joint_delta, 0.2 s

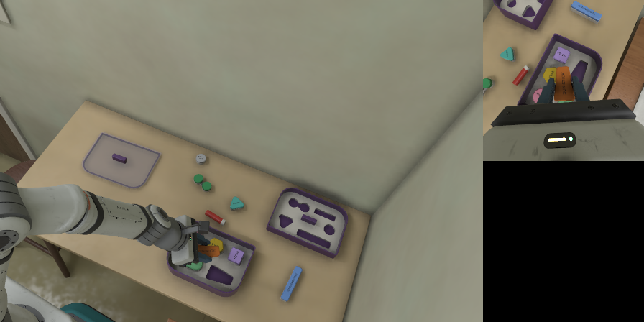R joints 29 19 132 -91 15 -68, 458 -286 91, 30 -46 -84, -81 -58 3, 35. Torso joints 505. Base. Camera 138 -457 1140, 49 18 -85, 47 -88 9

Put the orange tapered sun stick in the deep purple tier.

R492518485544551548466
